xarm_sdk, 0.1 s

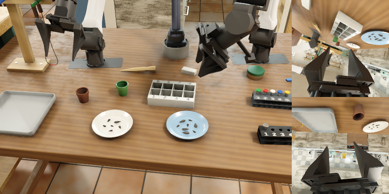R 257 -354 151, 70 -17 -69, 4 98 -21, 75. L 288 55 117, -10 -76 -64, 98 2 -19, 57. Camera 1050 -64 598, -79 -5 -61, -2 100 -4
right.set_servo_cartesian([256.7, -354.3, 150.6, -163.4, 44.0, -170.5])
right.set_gripper_position(850)
left.set_servo_cartesian([288.3, 55.4, 116.6, -164.0, 47.9, 103.4])
left.set_gripper_position(647)

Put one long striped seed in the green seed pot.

left.set_servo_cartesian([307.4, 46.5, 111.4, -165.8, 46.4, 105.3])
left.set_gripper_position(401)
